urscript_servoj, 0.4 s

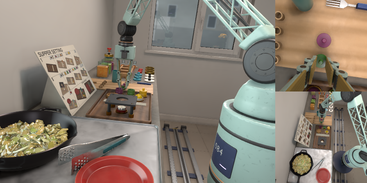R joints 60 46 100 0 35 43, 424 -691 44, 0 1 -100, -97 24 1, 28. Torso joints 145. Base. Camera 596 599 385, -20 -94 -28, -98 18 9
servoj([1.0529, 0.7963, 1.7473, -0.0015, 0.6052, 0.7584])
rq_move(215)
set_torso([0.145])
set_base([0.000, 0.000, 0.0000])

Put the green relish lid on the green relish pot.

rq_move(242)
set_base([0.000, 0.000, 0.0003])
